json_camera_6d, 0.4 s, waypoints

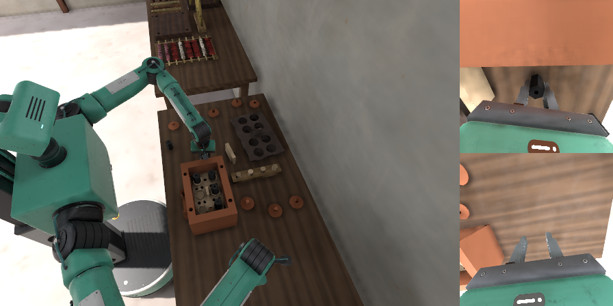R 68 384 781, 0 56 83, 22 81 -54, 40. L -125 25 1196, 0 57 82, -100 3 -2, 26. Base. Camera 1788, 0 -56 -83
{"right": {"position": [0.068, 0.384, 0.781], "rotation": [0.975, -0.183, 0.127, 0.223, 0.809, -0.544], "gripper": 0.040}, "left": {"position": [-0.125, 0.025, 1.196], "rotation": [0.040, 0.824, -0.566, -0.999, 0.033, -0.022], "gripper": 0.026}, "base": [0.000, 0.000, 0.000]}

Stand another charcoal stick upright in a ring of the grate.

{"right": {"position": [0.069, 0.384, 0.781], "rotation": [0.974, -0.185, 0.128, 0.225, 0.807, -0.546], "gripper": 0.040}, "left": {"position": [-0.125, -0.002, 1.126], "rotation": [0.180, 0.811, -0.557, -0.984, 0.149, -0.101], "gripper": 0.014}, "base": [0.000, 0.000, 0.000]}
